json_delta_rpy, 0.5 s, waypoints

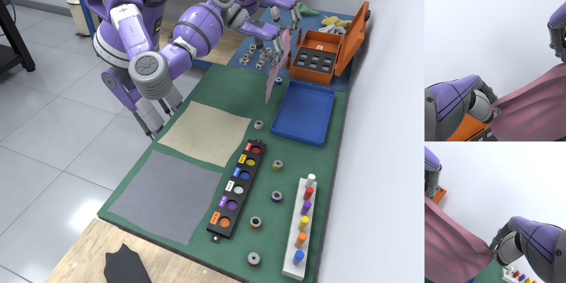R 520 -125 258, 37 0 -93, 93 0 37, 0, tips 16 42 122, 21 56 125, 4 56 124, -12 52 122. L 520 75 257, 37 0 -93, -93 1 -37, 0, tips 15 -42 123, 21 -57 125, 4 -57 125, -13 -53 122. Base. Camera 659 -916 731, -27 63 -73, 92 39 0

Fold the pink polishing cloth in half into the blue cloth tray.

{"right": {"position": {"x": 0.8, "y": 0.4, "z": -0.9}, "rotation": {"roll": 0.0, "pitch": 0.2, "yaw": 0.0}, "grip": 0.01, "thumb": {"thumb_x": 0.2, "thumb_y": 3.7, "thumb_z": -1.0}, "index": {"index_x": -0.3, "index_y": -4.3, "index_z": -1.5}, "middle": {"middle_x": 0.1, "middle_y": -1.0, "middle_z": -0.5}, "ring": {"ring_x": 0.0, "ring_y": 0.4, "ring_z": 0.0}}, "left": {"position": {"x": 0.3, "y": 0.9, "z": 0.0}, "rotation": {"roll": 0.0, "pitch": 0.4, "yaw": 0.0}, "thumb": {"thumb_x": 1.0, "thumb_y": -4.1, "thumb_z": -1.9}, "index": {"index_x": -0.6, "index_y": 5.2, "index_z": -1.9}, "middle": {"middle_x": 0.2, "middle_y": 2.1, "middle_z": -1.1}, "ring": {"ring_x": 0.0, "ring_y": 0.1, "ring_z": 0.0}}, "base": {"forward": 16.1, "left": -6.8, "turn_left": 0.0}}
